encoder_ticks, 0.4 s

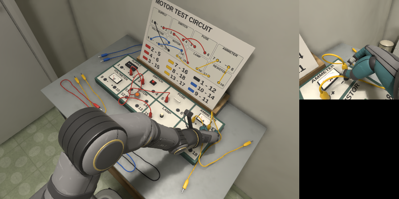R joints -16 42 -23 110 27 -23 63, 616 -76 79, 70 26 -67, 34 -94 -1, 2, tips 11 29 104, 14 49 105, 6 38 53. Torso joints 541. Base. Camera 220 -93 744, 42 33 -84, 67 -74 4
1862,2526,1782,3294,2359,1782,2762,2,11,29,104,14,49,105,6,38,53,541,0,0,2048

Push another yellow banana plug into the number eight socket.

1889,2534,1810,3289,2337,1781,2789,0,13,37,102,15,41,103,6,38,53,541,0,0,2048
